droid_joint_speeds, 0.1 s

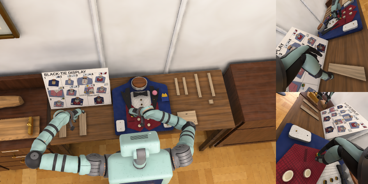R joints 43 31 -45 119 69 -90 43, 401 -5 927, 3 2 -100, 56 83 4, 4, tips 13 28 105, 13 52 106, 5 37 56. L joints 39 105 -48 121 121 -41 -13, 398 339 1001, 0 0 -100, -71 71 1, 44, tips 13 -1 104, 13 -78 105, 5 -36 62. Torso joints 281. Base. Camera -231 86 2761, 40 -7 -91, -11 -99 3

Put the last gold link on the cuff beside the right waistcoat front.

[0.01, -0.33, -0.20, 0.06, 0.00, -0.08, -0.19, 1.00, 0.009, 0.017, -0.001, 0.000, -0.012, -0.011, 0.000, 0.000, 0.000, 0.00, 0.00, 0.00, 0.01, -0.01, 0.00, 0.01, 0.45, 0.000, 0.000, 0.000, 0.000, 0.000, 0.000, 0.000, 0.000, 0.000, 0.000, 0.000, 0.000, 0.00]
